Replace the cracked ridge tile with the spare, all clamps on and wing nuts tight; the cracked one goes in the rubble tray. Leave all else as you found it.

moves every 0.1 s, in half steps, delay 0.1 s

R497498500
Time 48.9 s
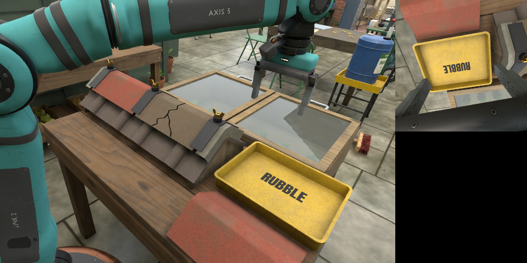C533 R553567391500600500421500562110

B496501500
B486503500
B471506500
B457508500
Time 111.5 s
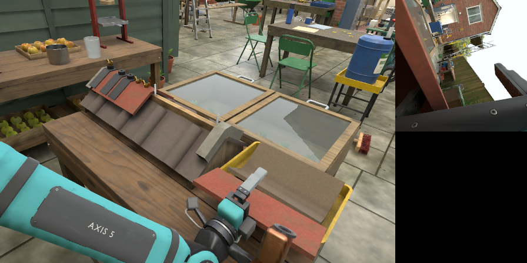C533 R544605358566484574490401487110

R495506494502500497500
R486526485502498497475
R478546476
R474556471501496498460
R472554470501496498475
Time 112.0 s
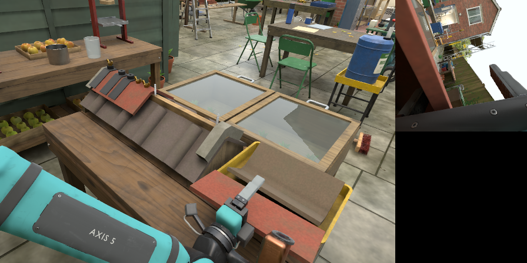C533 R543609356565484574490401487085

R474554471502496497470
R476564475501496498500
R478562476502496497471
R483556483
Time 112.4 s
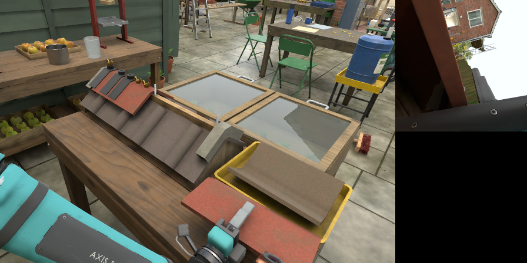C533 R539618351563483576490401487037

R490530490501498498500
hold
R497500500
hold
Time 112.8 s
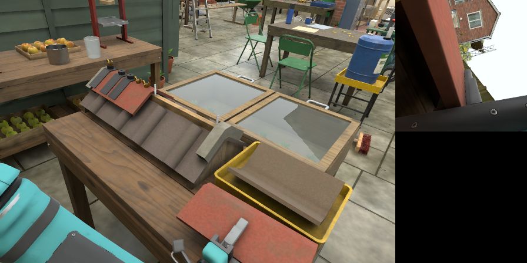C533 R537626348562482577489402486013

hold
hold
R499496502497500500487
hold
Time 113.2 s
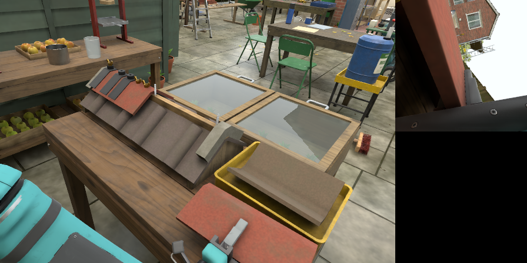C533 R537626348561482577489402485013

hold
hold
hold
hold
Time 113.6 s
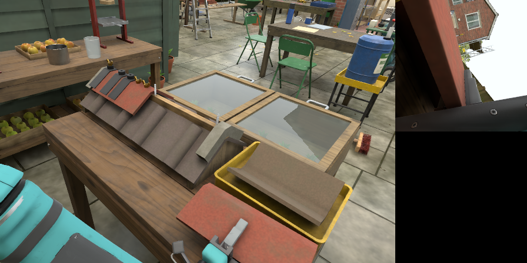C533 R537626348561481577489402485012

R497484500
R494466498497500500500
R489430495501502498500
R482392491509504492500
R479356492517504483500
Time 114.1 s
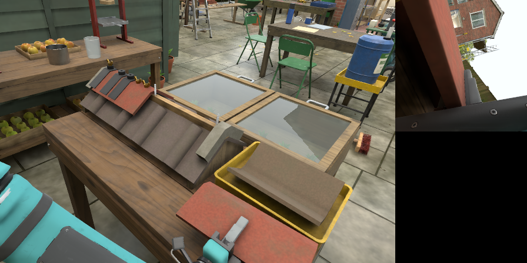C533 R536622348562486577492401488012

R479340495520504480500
R479338495520504480500
R479338495520504480500
R476348499520504480500
